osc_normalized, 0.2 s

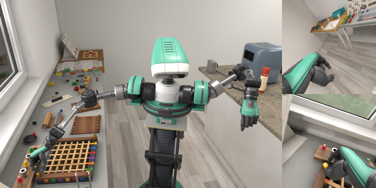R 563 -614 85, 34 10 -94, 27 -96 0, 10, tips 15 29 125, 16 64 126, 6 43 74, -10 40 65, -22 39 60. L 319 397 326, 0 0 -100, -99 16 0, 10, tips 15 -29 124, 15 -64 125, 7 -44 74, -10 -40 66, -22 -39 60. Base. Camera 1313 90 962, -88 -18 -44, -20 98 -1

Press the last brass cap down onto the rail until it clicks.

[0.006, -0.001, -0.006, 0.000, 0.000, 0.000, 0.95, -0.006, 0.020, 0.000, 0.000, -0.032, 0.001, 0.000, 0.000, 0.000, 0.000, 0.000, 0.000, 0.000, 0.000, 0.000, 0.000, 0.000, 0.000, 0.000, 0.000, 0.000, 0.80, 0.000, 0.000, 0.000, 0.000, 0.000, 0.000, 0.000, 0.000, 0.000, 0.000, 0.000, 0.000, 0.000, 0.000, 0.000, 0.000, 0.000, 0.000]
